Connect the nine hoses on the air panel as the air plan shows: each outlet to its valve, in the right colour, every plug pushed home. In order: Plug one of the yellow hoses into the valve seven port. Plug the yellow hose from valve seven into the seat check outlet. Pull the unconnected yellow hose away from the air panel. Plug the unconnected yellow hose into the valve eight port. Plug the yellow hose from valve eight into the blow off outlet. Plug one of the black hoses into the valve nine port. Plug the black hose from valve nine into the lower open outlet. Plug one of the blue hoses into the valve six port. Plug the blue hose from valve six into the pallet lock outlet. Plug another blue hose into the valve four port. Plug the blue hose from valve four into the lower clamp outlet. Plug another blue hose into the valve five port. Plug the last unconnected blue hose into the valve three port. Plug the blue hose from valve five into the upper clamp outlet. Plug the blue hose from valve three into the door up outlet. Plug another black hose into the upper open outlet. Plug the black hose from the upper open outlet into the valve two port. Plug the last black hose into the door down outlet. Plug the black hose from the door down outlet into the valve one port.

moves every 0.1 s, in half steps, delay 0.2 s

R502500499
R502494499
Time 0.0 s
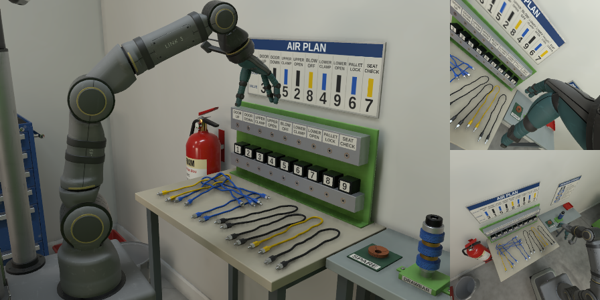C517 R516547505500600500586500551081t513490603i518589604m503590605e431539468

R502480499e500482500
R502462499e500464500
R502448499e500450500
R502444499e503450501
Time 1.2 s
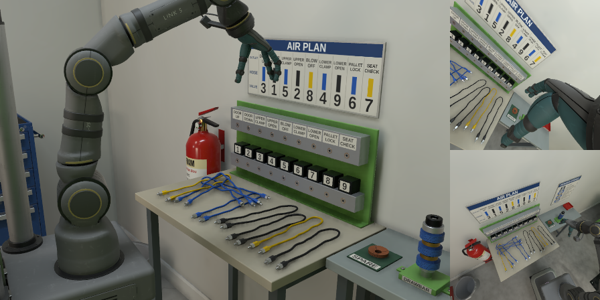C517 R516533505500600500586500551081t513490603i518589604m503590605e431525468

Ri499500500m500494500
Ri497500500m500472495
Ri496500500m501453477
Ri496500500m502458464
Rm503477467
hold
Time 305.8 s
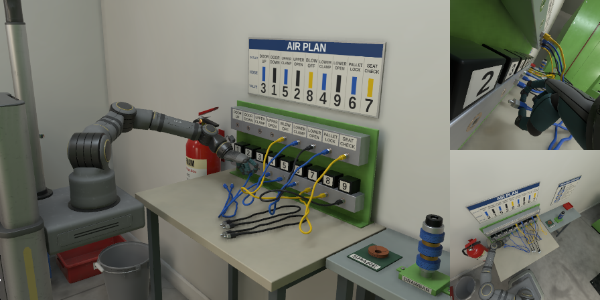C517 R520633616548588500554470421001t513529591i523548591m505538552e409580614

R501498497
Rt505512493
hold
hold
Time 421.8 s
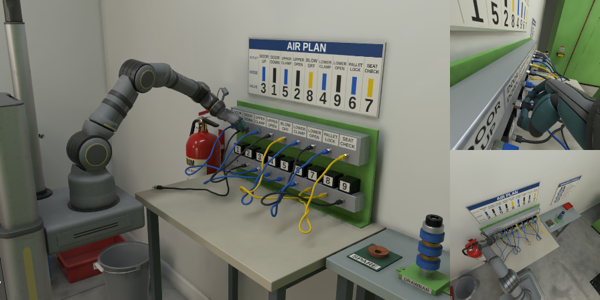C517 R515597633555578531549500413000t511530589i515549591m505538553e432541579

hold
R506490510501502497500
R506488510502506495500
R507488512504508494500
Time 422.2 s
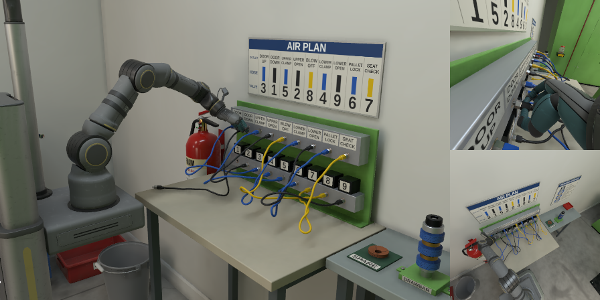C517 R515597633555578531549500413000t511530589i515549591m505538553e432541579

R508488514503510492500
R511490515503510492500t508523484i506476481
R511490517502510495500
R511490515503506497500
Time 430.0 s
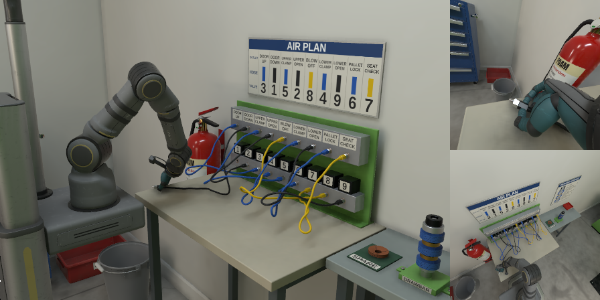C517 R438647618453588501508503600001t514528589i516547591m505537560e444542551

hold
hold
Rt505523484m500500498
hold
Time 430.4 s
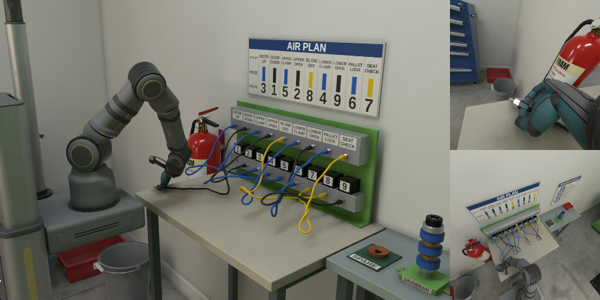C517 R438647618453588501508503600001t514529589i516547591m505537556e444542551

hold
R500494500m500500498
R500490500
R500482500
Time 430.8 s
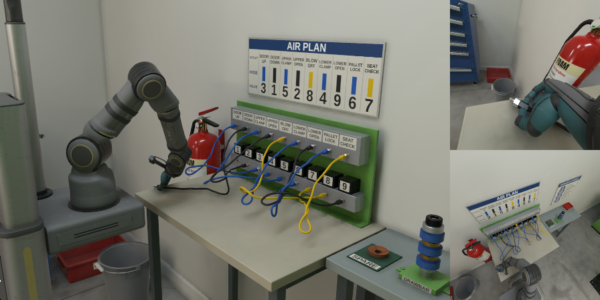C517 R438647618453588501508503600001t514529589i516547591m505537555e444542551

R503478501
R508474508494506502500
R511474517488512503500
R519472529479522507500
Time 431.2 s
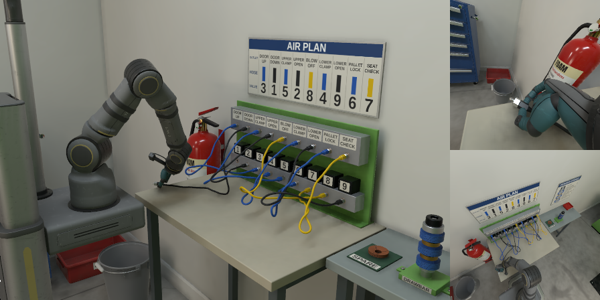C517 R438644618453588501509504600001t514529589i516547591m505537553e442539551

R526470537473532507500
R531470543470544506500
R534472544471552503500
R533476543473558503500
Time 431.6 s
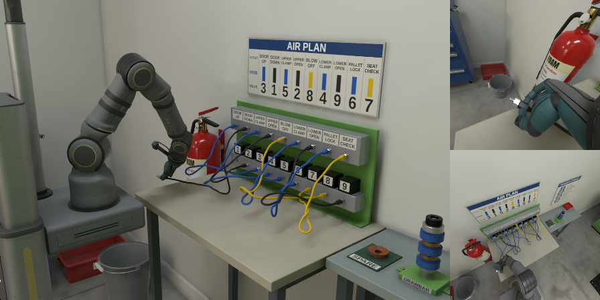C517 R442639623449586496523518596001t514529589i516547591m505537553e436536556

R531476539473560503500
R533476536475562502500
R532476534477564503500
R534478534483566505500
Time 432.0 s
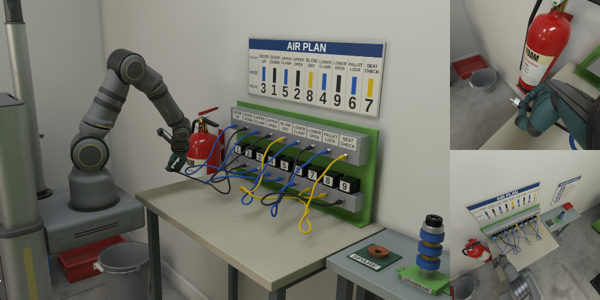C517 R447635631447585500554534577000t514529589i516547591m505537553e428532563

R535480533487568505500
R538484529495570504500
R542486528503572501500
R543490525507574497500
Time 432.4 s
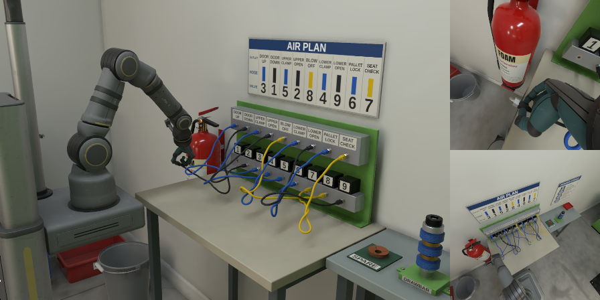C517 R454631637446583513578543545000t514529589i516547591m505537553e422532569

R542492523508574492500
R540494518506574489500
R539496510505572485500
R539500501500572480500
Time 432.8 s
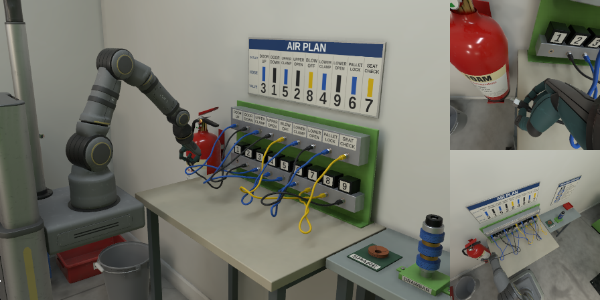C517 R462629643460583538591540507000t514529589i516547591m505537553e418532572

R539504495496572476500
R543506493492570475500
R545508494492568475500
R552514500493564479500
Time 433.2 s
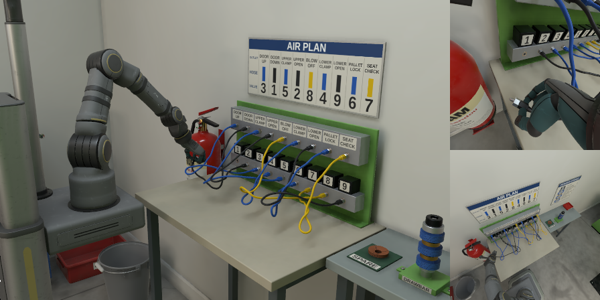C517 R469629643490586549589530466000t514529589i516547591m505537553e408533581

R560522508497558482500
R570526512500552485500
R577526509505544487500
R585518501509532490500
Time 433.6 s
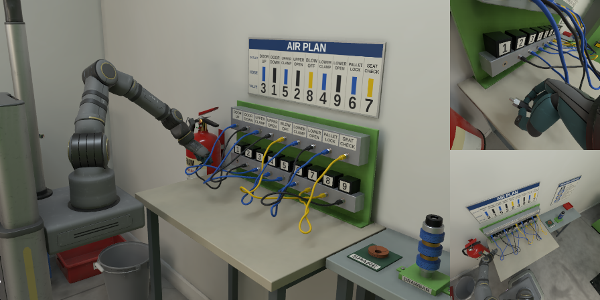C517 R480632644519588545573518434000t514529589i516547591m505537553e399543595

R588508491511520491500
R574500486510510494500
R555496486508504494500
R530496489
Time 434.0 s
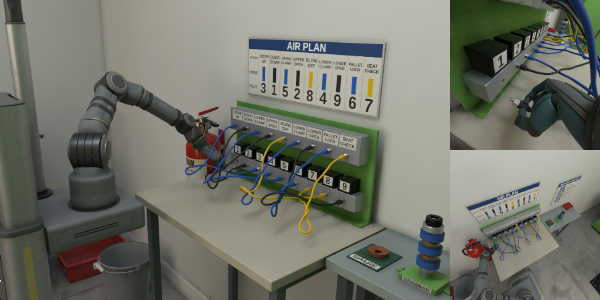C517 R495635644533584544560518422000t514529589i516547591m505537553e405554604

R513496495502500499500
hold
hold
Rt506524483m500501499
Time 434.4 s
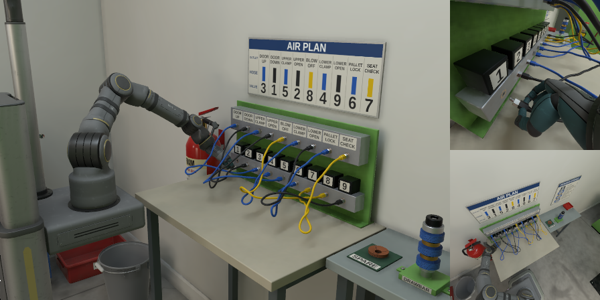C517 R501634643534582546559519422000t514529589i516547591m505537553e409555604

hold
R504498500
R508496503
R510494504
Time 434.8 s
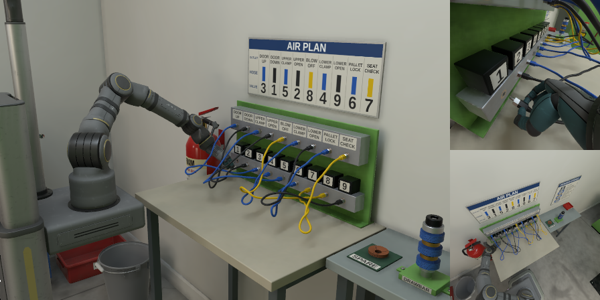C517 R501634643534582546559519422001t516529589i516547591m505538552e409555604

R511494506
R510496504
R509498505
R508500503t502523484
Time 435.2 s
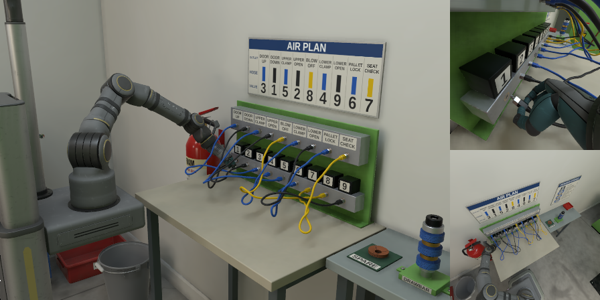C517 R502633644534582546559519422001t517529589i516547591m505538552e410555604

R508500503
R506498504
R506498504
R506496504
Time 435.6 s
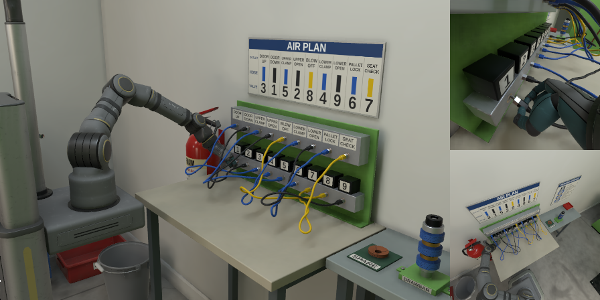C517 R503633644534582546559519422001t517529589i516547591m505538552e411556605

R508494503
R508492503
R508492503
hold
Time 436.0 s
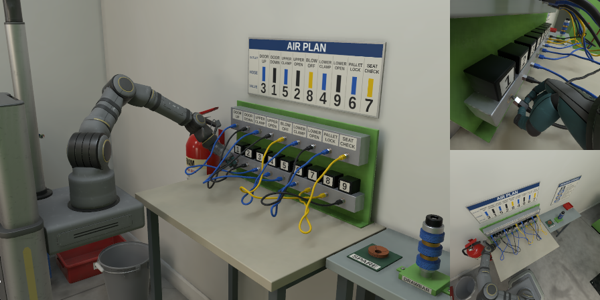C517 R504633644534582546559519422001t516529589i515548591m505538552e411556605

hold
hold
R503496501
R498496496
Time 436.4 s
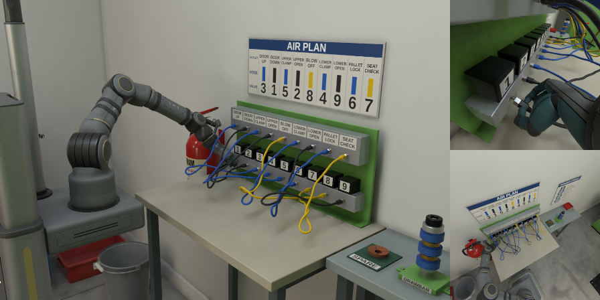C517 R504633644534582546559519421001t516529589i515548591m505538552e411556604

R495498493
R492498492
hold
hold
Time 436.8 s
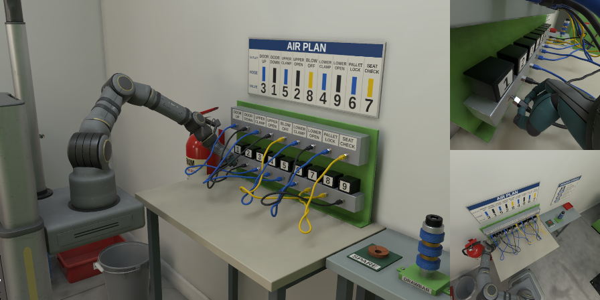C517 R503632644534582546559519422001t517529589i516547591m505538552e411555604

R501500497
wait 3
R501502497500492500500
R502504499499484503500
R502506499499478503500
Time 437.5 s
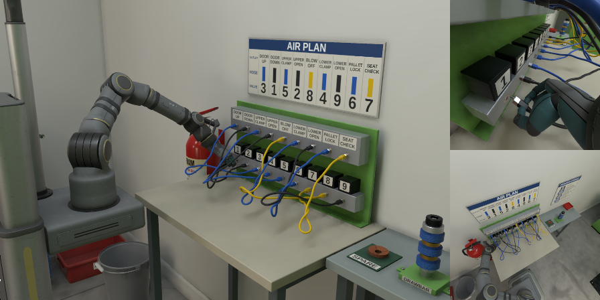C517 R502632643534582546560519422001t517529589i516547591m505538552e410555604

R502504499499478503500
R504502500
R507502501
R508500503500498500500
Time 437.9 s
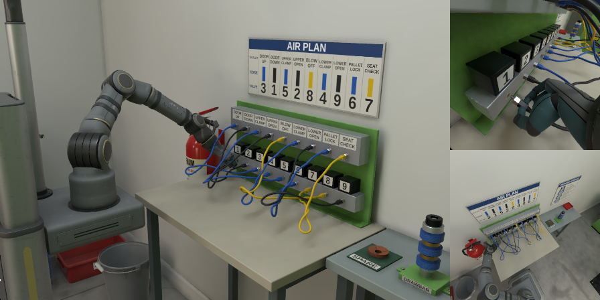C517 R502633644527583549569519430001t517529589i516547591m505538552e411552602

R508500503
R505498502
R505498502
R504496500
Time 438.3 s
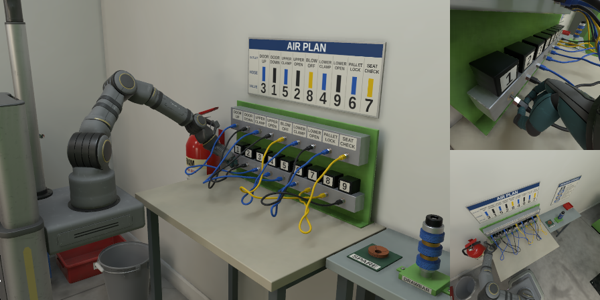C517 R503634644526583549570519431001t517529589i516547591m505538552e413553602

R504494500
hold
hold
hold
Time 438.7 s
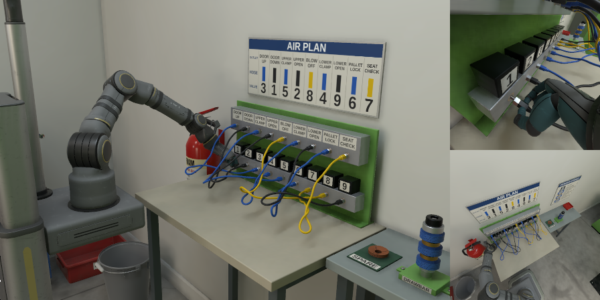C517 R504633644526583549570519431001t516529589i516547591m505538552e413553602

hold
R503494501503504497500
R503492503506508493500
R506490504510512492500
R508490508511514489500
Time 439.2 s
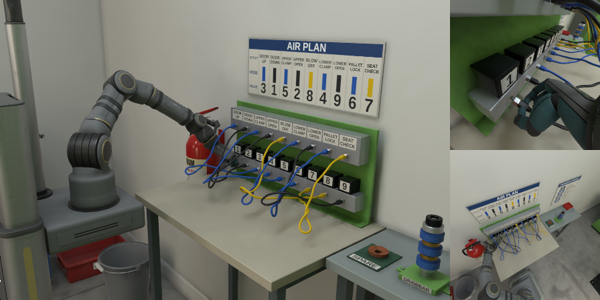C517 R504633644527583549569519430001t516529589i515548591m505538552e413553602

R511490511511516489500t503523485i506477481
R512490512509514490500
R512492512506510493500
hold
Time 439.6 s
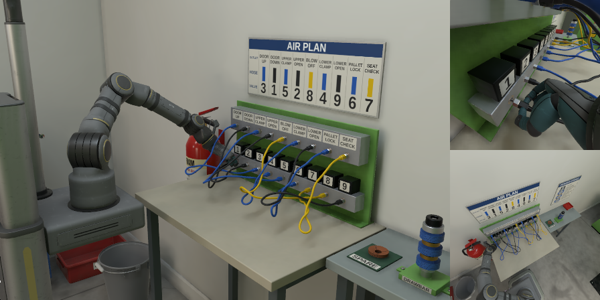C517 R504632645536578551564519426001t514529590i515548592m505538552e409555604

hold
hold
R507490512502502499500
R508490514500506500500
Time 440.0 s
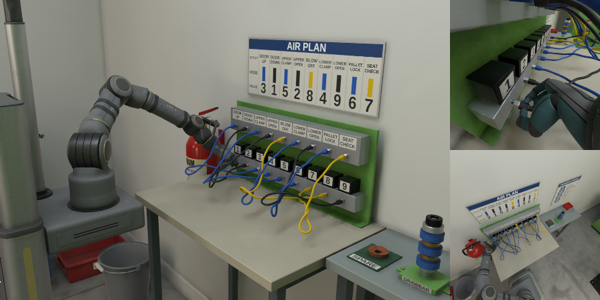C517 R505632645540577550561519423001t512530590i515548592m505538552e408557606

R511490515500510500500
R511490517500510500500
hold
hold
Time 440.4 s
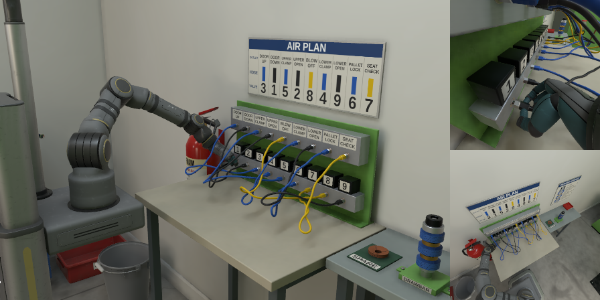C517 R505632645542577548557519420001t511530589i515548592m505538552e409558606

hold
R508492514502500499500
Rt508524484i507474479
R505492511502502499500
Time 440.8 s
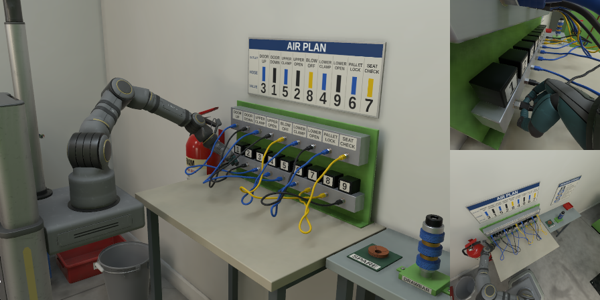C517 R506632646543578547555519419000t511530589i515548592m505538552e409559607

hold
hold
hold
R506494510500500500500
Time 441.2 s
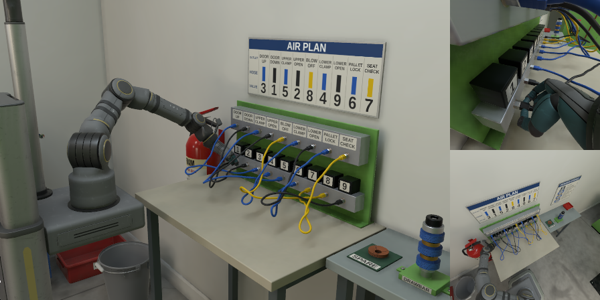C517 R506631646543578546553519418000t510531590i515549593m505538552e410560607

R507494512500502500500
R507494512500504500500
R508494514
hold
R508494514501500497500
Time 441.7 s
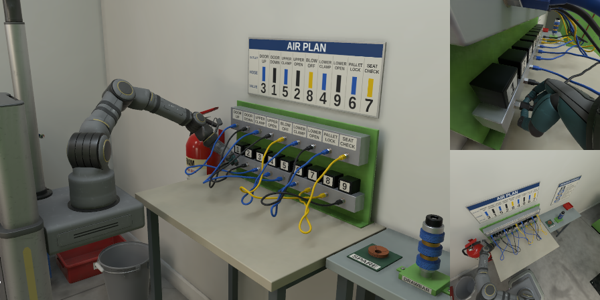C517 R506631646544578544551519416000t510531589i515549593m505538552e410560607

hold
hold
R507494512502498499500
hold
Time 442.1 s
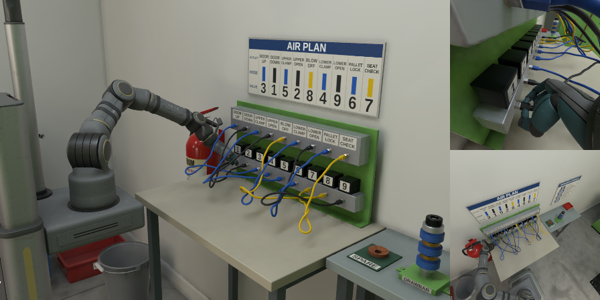C517 R506631646545578544550519416000t509531589i515549593m505538552e410561608

hold
R502498506t507518488i505478484
R500500500500500500500t503507497i502491496
R499500498t500499500i500500501
Ri500501500
Rt499499499i499501499
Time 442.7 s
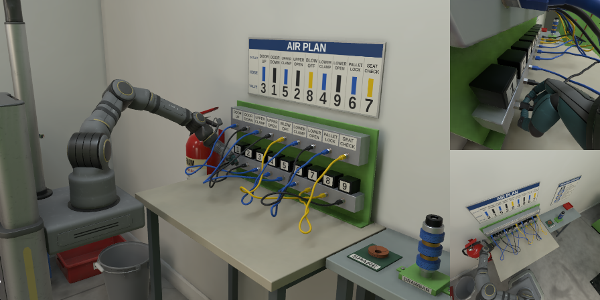C517 R506631646545578544550519416001t510530590i516549593m505538552e410561607

R500500500t500498500i500502499
R496496495t500495500i499505499m500500502
R490488491t502491501i499508499m500499505
R479476487t503494501i499506499
R468466485499500498500t504497501i500502499m500500505
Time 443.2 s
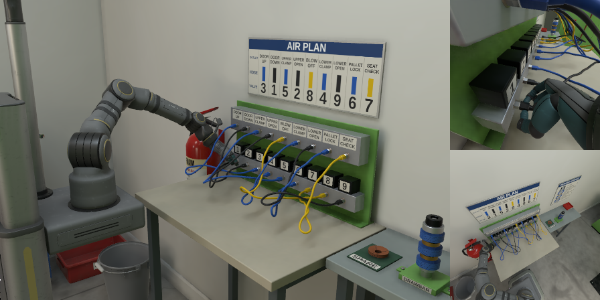C517 R506631646544578544550519416006t509527590i515553593m505538553e409560607

R448466496496496495500m500500505
R430470508492494490500m500500505
R414470512487490490500
R408464508486490493500
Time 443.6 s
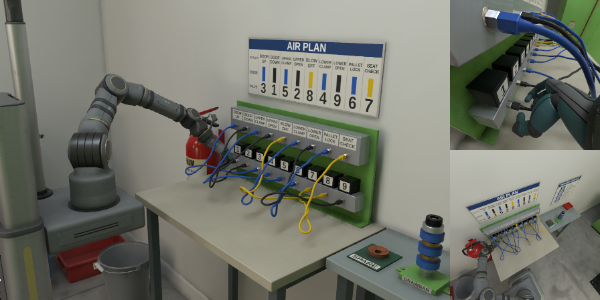C517 R500626644545578544551518416014t513521591i514558592m505537559e404555605

R409456495484490498500
R412448481484490502500
R417440468483490505500
R421434457484492509500
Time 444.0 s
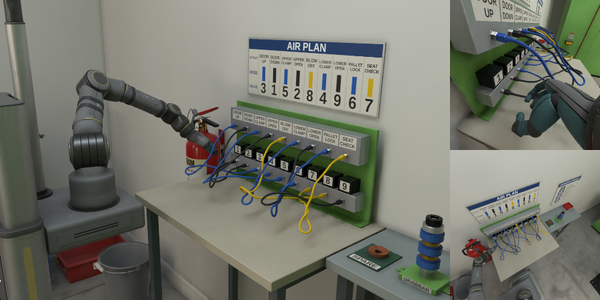C517 R483620646546579540557508418014t514521591i514558592m505537562e390551601

R425428451484496509500e478438416
R430428447484498509500
R444438454486500508500
R460454462490500506500
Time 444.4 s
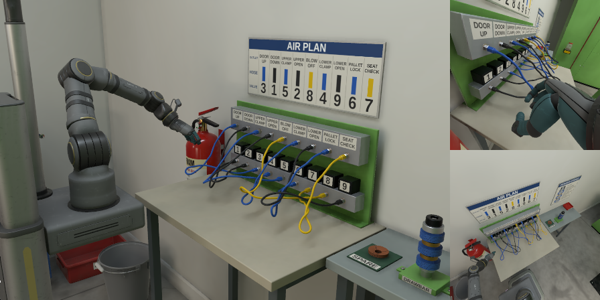C517 R468608639541584535561503421014t514521591i514558592m505537562e382541588

R480474478
hold
hold
R502498499
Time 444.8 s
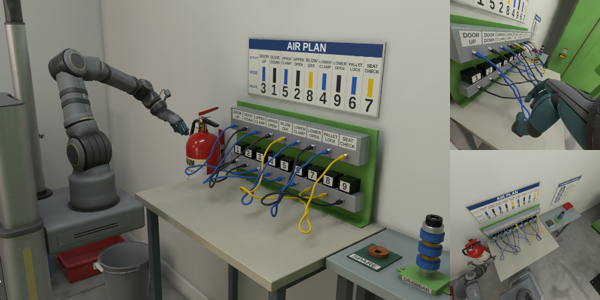C517 R459600632537588530562500421014t514521591i514558592m505537562e381534576

hold
hold
R502500499
hold
hold
hold
R502500499498500501500
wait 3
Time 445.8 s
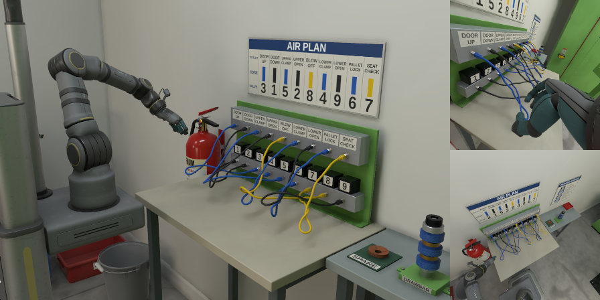C517 R459599632537588529562500421014t514521591i514558592m505537562e381534576

hold
hold
hold
hold
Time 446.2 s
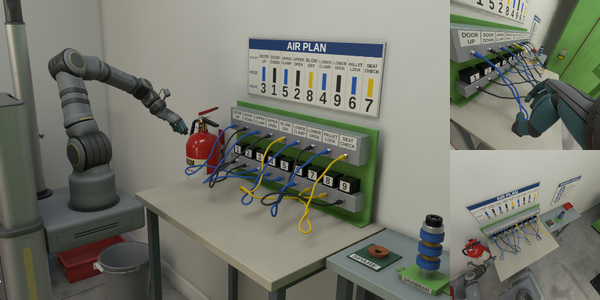C517 R459599632537588529562500421014t514521591i514558592m505537562e381534576

hold
hold
hold
hold
